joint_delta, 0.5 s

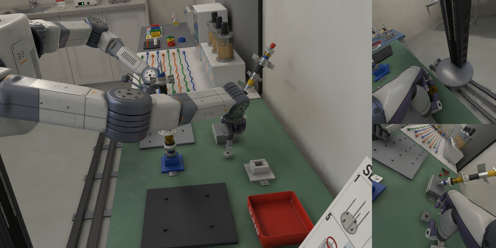R joints 75 10 -91 48 111 -52 -54, 655 23 45, 0 0 -100, 17 98 0, 20, tips 17 23 106, 17 71 107, 7 43 74, -10 40 66, -21 39 60. L joints 70 66 -104 103 117 -68 -82, 331 280 -5, -27 10 -96, 34 94 0, 10, tips 18 -29 106, 18 -64 107, 7 -43 71, -10 -40 63, -21 -40 57. Torso joints 653. Camera 491 -976 612, 3 90 -43, 99 -8 -9

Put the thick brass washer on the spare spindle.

R500501500501500500501499t500500500i500500500m500500500r500500500l500500499 L516522514525506488531490t499498500i501505499m500500495r500499496l500499497
